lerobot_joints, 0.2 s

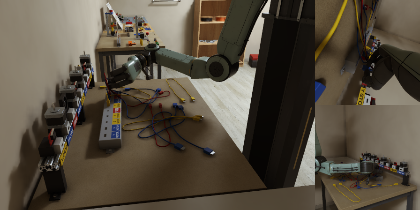R joints 61 8 89 77 -90 -158, 524 -292 72, 93 -16 -34, 19 98 8, 4, tips 22 40 129, 24 71 132, 8 54 76, -13 52 67. Torso joints 642. Base. Camera 678 674 434, -32 -84 -43, -93 36 -1
{"j1.pos": 60.5, "j2.pos": 7.7, "j3.pos": 88.6, "j4.pos": 77.0, "j5.pos": -90.4, "j6.pos": -157.9, "grip.pos": 3, "thumb_x.pos": 22.4, "thumb_y.pos": 39.6, "thumb_z.pos": 128.8, "index_x.pos": 24.4, "index_y.pos": 70.9, "index_z.pos": 131.6, "middle_x.pos": 7.8, "middle_y.pos": 53.7, "middle_z.pos": 75.7, "ring_x.pos": -13.3, "ring_y.pos": 52.2, "ring_z.pos": 67.2, "t1.pos": 641.6, "forward.pos": 0.0, "left.pos": 0.0, "turn_left.pos": 0.0}

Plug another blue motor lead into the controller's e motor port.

{"j1.pos": 60.7, "j2.pos": 7.3, "j3.pos": 88.2, "j4.pos": 77.0, "j5.pos": -89.9, "j6.pos": -158.7, "grip.pos": 0, "thumb_x.pos": 25.6, "thumb_y.pos": 62.4, "thumb_z.pos": 116.2, "index_x.pos": 29.1, "index_y.pos": 48.7, "index_z.pos": 117.3, "middle_x.pos": 7.8, "middle_y.pos": 52.9, "middle_z.pos": 76.3, "ring_x.pos": -13.3, "ring_y.pos": 52.3, "ring_z.pos": 67.2, "t1.pos": 641.6, "forward.pos": 0.0, "left.pos": 0.0, "turn_left.pos": 0.0}
